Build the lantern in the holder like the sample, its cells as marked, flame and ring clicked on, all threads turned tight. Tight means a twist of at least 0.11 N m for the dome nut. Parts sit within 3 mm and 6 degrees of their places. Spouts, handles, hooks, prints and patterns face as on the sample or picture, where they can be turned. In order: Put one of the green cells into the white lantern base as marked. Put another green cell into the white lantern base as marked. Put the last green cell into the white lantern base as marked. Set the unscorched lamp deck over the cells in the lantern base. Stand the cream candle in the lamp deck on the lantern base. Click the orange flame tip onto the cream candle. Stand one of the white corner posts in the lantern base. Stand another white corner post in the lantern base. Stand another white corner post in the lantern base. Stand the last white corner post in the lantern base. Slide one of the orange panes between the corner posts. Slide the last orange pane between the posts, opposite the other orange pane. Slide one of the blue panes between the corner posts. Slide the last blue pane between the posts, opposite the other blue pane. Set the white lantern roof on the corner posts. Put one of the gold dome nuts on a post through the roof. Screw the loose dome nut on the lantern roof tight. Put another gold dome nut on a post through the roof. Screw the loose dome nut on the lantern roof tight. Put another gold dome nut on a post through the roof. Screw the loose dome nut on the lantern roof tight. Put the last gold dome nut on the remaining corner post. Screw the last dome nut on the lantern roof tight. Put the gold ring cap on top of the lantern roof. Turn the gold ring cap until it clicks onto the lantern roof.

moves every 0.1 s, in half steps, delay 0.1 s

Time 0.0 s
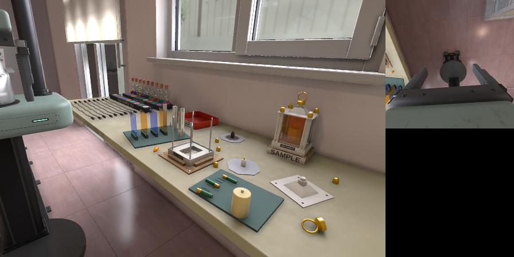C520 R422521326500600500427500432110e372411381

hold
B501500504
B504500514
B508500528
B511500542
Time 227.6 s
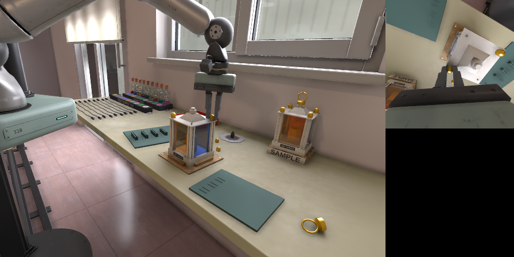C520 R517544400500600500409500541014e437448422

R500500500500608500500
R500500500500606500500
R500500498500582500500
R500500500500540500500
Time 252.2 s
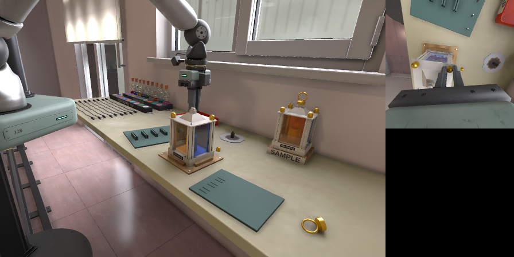C520 R503543415500600500566500575014e432433393

R500502500500610500500e494496539
R500502500500610500500
R498502500500608500500
R498502500500608500500
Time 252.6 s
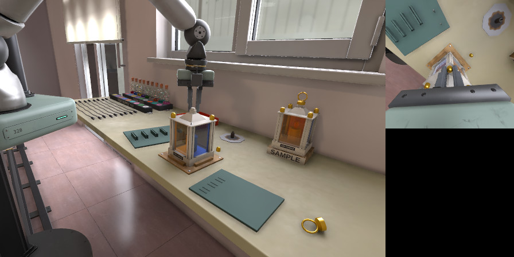C520 R503543415500600500600500491014e430433403

R498502500500610500500
R498502500500610500500e493504537
R498502500500610500500
R500502500500610500500
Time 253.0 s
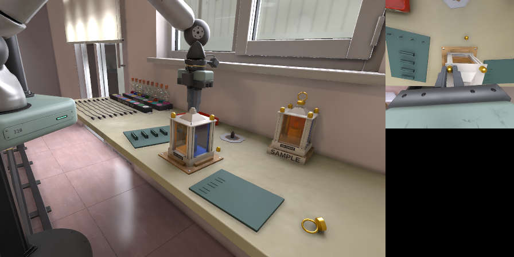C520 R503543415500600500568500427014e429433409

R500502500500610500500
R500502500500608500500
R500502502500608500500e494510539
R500502502500610500500
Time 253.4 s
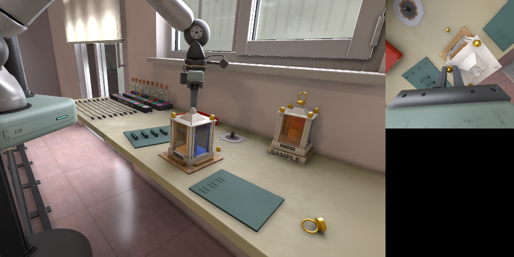C520 R503543415500600500491500400014e428434416

R500502502500610500500
R500502500502610500500
R500502500500610500500e496516539
R500502500500608500500
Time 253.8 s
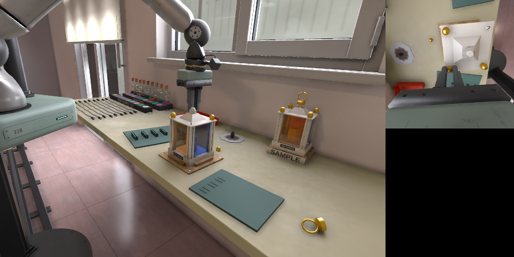C520 R503543416500600500420500440014e426437424

R500502502500608500500
R502502500500610500500
R502502500500610500500
R502502500500610500500e496526539
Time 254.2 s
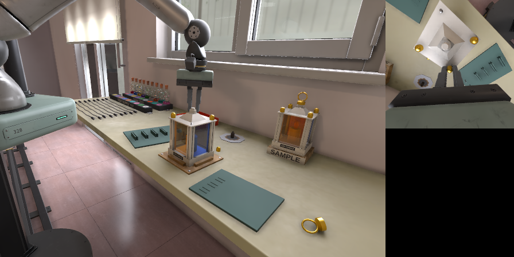C520 R503543416500600500402500519014e426441432

R500502500500610500500
R500502500500610500500
R500502500500602500500
R500502500500562500500
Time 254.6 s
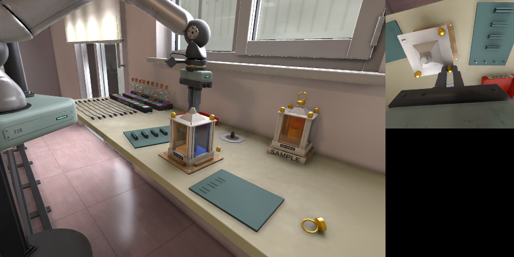C520 R503543416500600500448500586014e425446439

hold
R500502500500502500500
hold
R500502500500500500510
R500502500500500500505
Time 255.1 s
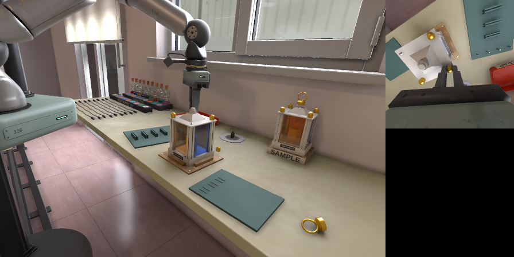C520 R503543416501600500465500593014e425448441

hold
hold
R500500500500492500500
R500500500500454500500
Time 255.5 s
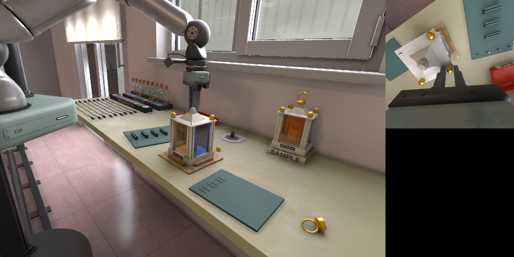C520 R503543416500600500464500593019e425448441

R500500500500412500500e503484479
R500498498500394500500
R500500500498392500500
R500500500498390500500
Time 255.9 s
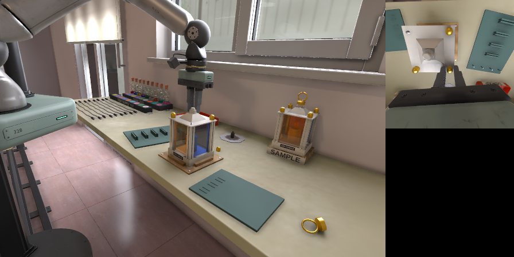C520 R503543416500600500415500552019e425443435

R500500500500390500500
R500498498500390500500
R500500500500390500500e503484467
R500500500500392500500
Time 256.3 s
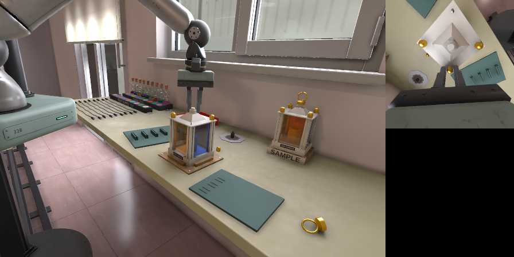C520 R503543415500600500402500481019e426439429

R500500500500392500500
R500500500500390500500
R500500500500390500500
R500500500500392502500e506492471
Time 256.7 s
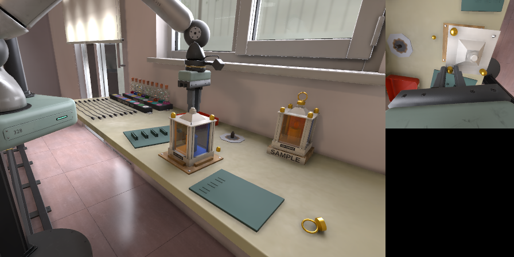C520 R503543416501600500457500410019e427435419

R500500500500392500500
R500500500500390500500
R500498498498390500500
R500500500498390500500
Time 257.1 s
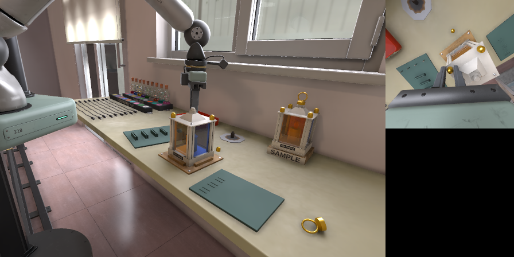C520 R503543415500600500529500404019e428434414

R500500502500390500500
R500500498500392500500
R500500500500392500500e506498471
R500500500500392500500
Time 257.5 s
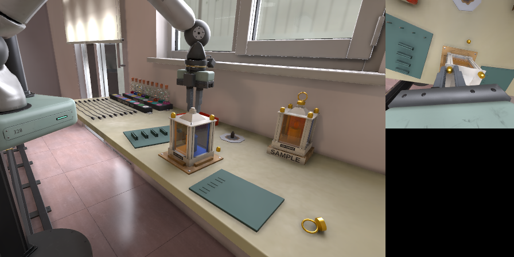C520 R503543415500600500594500467019e430433404

R500500500500390500500
R500500500500390500500
R500502500500392500500
R500502500500390500500
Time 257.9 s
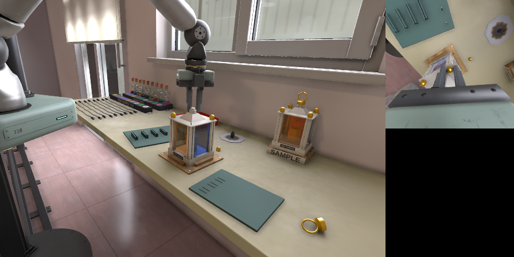C520 R503543415500600500592500538019e431433399

R500500500500390500500e506504471
R500498500500392500500
R498500500500398500500
R500500498500436500500
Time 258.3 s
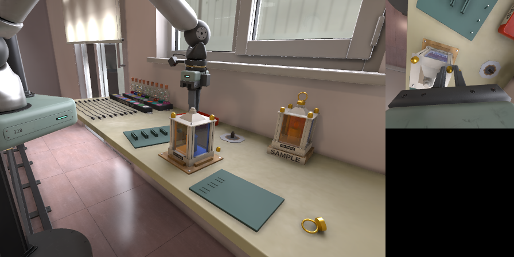C520 R503543416500600500524500597019e432434390

hold
R500500502500498500500
R500502500500500500481
hold
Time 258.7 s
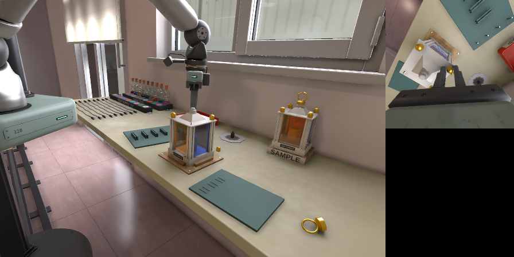C520 R503543416500600500506500600016e433434389

hold
hold
R500500500500508500500
R500502500500548500500
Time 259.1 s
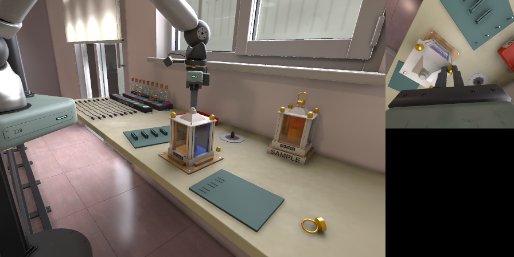C520 R503543415500600500506500600014e433434389

R500502500500588500500
R500502500500606500500
R500502500500610500500e492494540
R500502500500610500500
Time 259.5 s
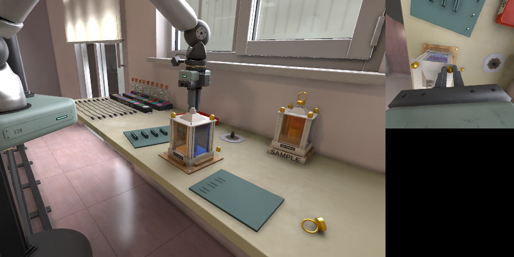C520 R503543415500600500566500575014e432433393

R500502500500610500500
R500502500500610500500
R500502500500610500500
R500502500500610500500
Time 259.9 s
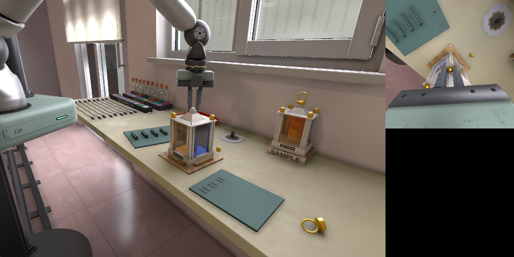C520 R503543415500600500600500491014e430433403

R500502500500608500500e494504539
R500502500500608500500
R500502500500610500500
R500502500500610500500
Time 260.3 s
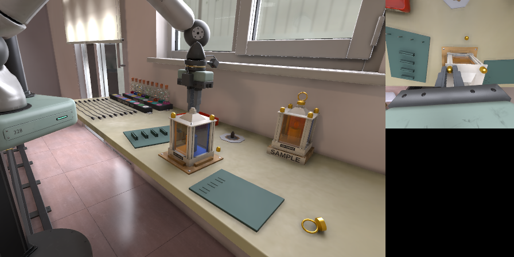C520 R503543415500600500560500420014e428433411

R500502500500610500500
R500502500500610500500
R500502500500610500500e496512541
R502502500500610500500
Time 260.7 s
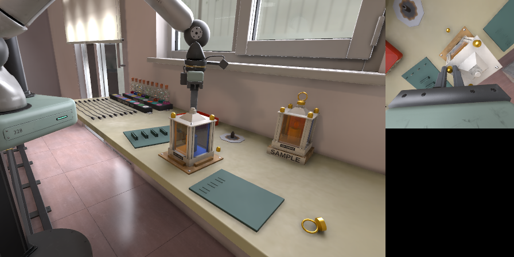C520 R503543415500600500480500402014e427435418

R502502500500608500500
R500502500500608500500
R500502500500610500500
R500502500500610500500e496518539
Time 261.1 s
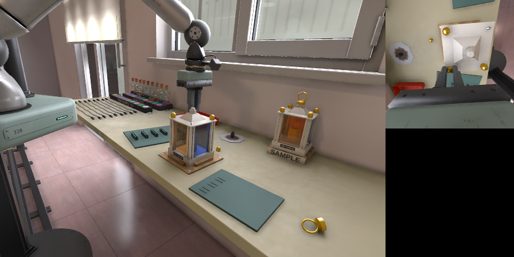C520 R503543415500600500420500440014e427437424

R500502500500610500500
R500502500500610500500
R500502500500608500500
R500502500500608500500
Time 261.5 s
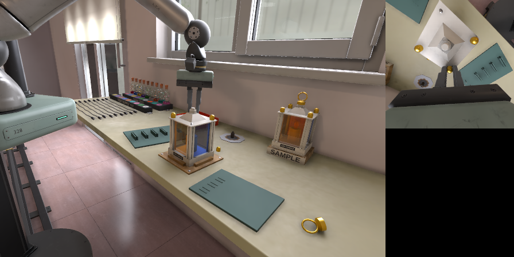C520 R503543416500600500402500520014e426441432

R500502500500610500500e496528539
R500502500500608500500
R500502500498600500500
R500502500500562500500
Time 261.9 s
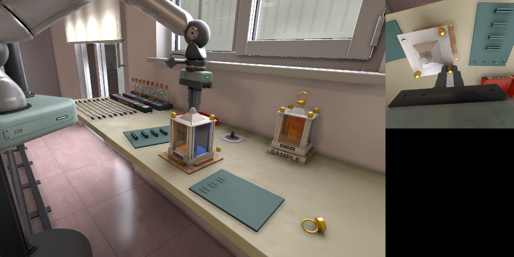C520 R503543415500600500455500589014e425448441

R500500500500522500500
hold
hold
R500500500500498500510
R500500500500498500505
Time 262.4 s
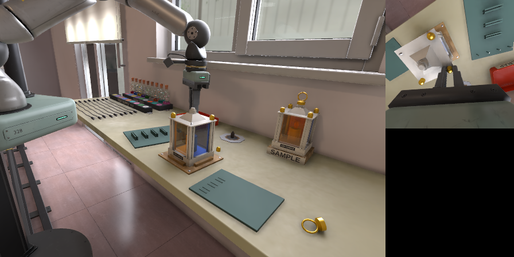C520 R503543415500600500464500593014e425448442

hold
hold
R500500500500494500500
R500502500500454500500
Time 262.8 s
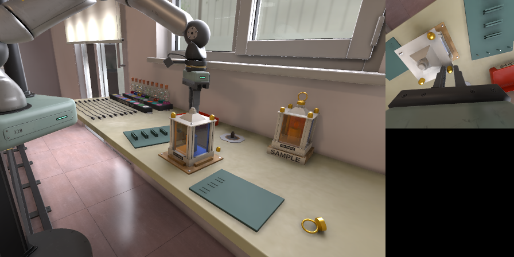C520 R503543415500600500464500593019e425448441

R500502500500412500500
R500498498500394500500e502478473
R500498500498390500500
R500500500498390500500
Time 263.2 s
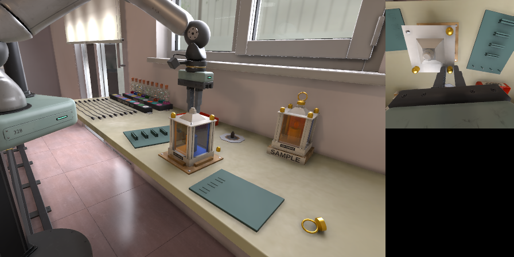C520 R503543415500600500414500552019e425443436

R500500500500390500500
R500500500500392500500
R500500500500392500500
R500500500500390500500
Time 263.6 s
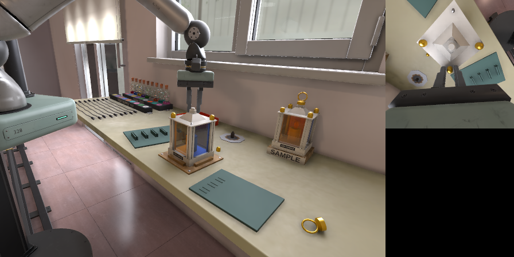C520 R503544416501600500404500471019e426439427

R500500498500390500500e505486469
R500500500500392500500
R500500500500390502500
R500498500500390500500
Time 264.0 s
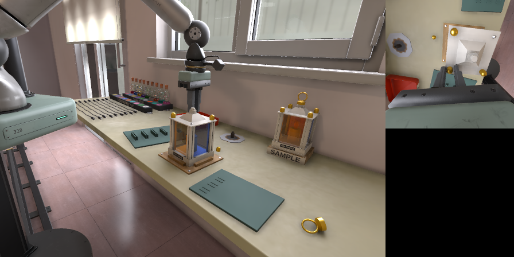C520 R503544416501600500448500414019e427436422

R500500500500390500500
R498500500500392500500
R500500500500392500500e504496471
R500500500498390500500
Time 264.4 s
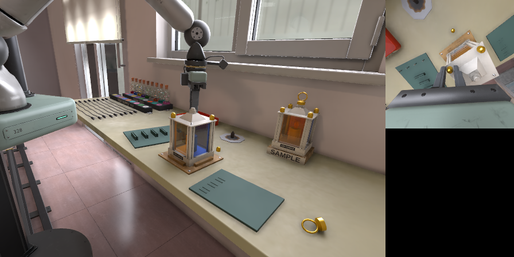C520 R503544415500600500539500408019e428434412

R500500500498390500500
R500500498500392500500
R500500500500392500500
R500500500500390500500
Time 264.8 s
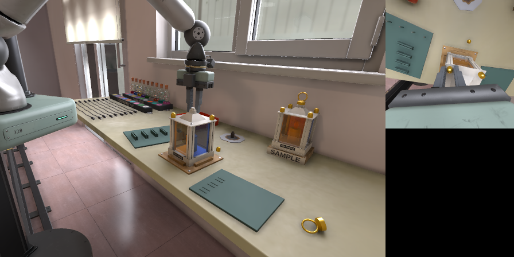C520 R503544415500600500591500458019e429433406

R500500500500390500500
R500500500500392500500e506500471
R500500500500392500500
R500500500500390500500
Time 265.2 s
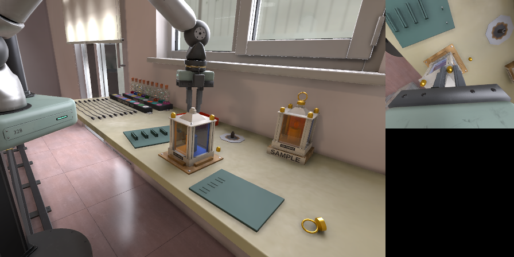C520 R503543416500600500588500548019e431433397

R500500500500390500500
R500500500500390500500
R500500500500398500500
R500500500500438500500
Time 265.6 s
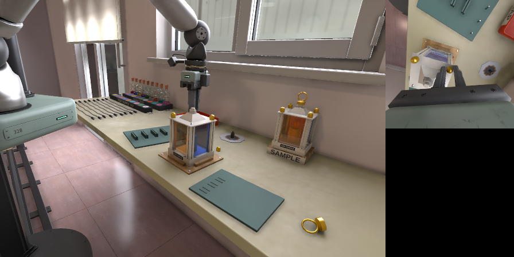C520 R503543415501600500523500597019e433434389

R500502500500480500500
hold
R500500500500500500481
hold
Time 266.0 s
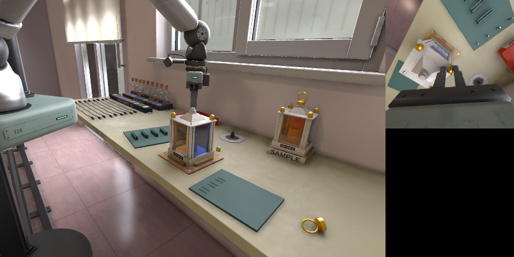C520 R503544415501600500505500600019e433434388

hold
hold
R500500500500508500500e500498510
R500500500500548500500e495496521
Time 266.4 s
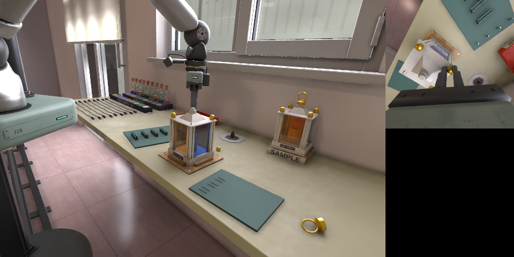C520 R503544415501600500505500600014e433434388

R500500500500588500500
R500500500500606500500
R500500500500610500500
R500500500500610500500
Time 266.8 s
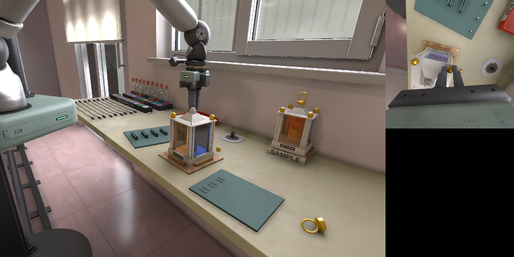C520 R503544415500600500565500576014e431433395

R500500500500608500500e494496539
R500500502500608500500
R500500502500610500500
R500500500500610500500
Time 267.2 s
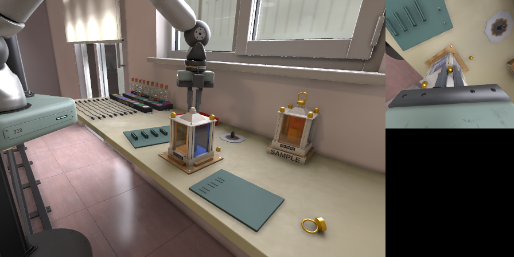C520 R503544415500600500599500513014e430433402

R500500500500610500500
R500500500500608500500
R500500500500608500500e494506539
R500500500500610500500
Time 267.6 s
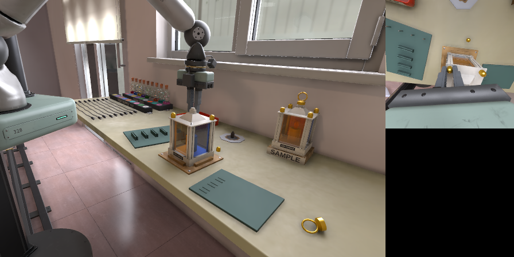C520 R503544415500600500569500427014e429434411

R500500502500610500500
R500500500500608500500
R500500500500608500500
R500500500500610500500
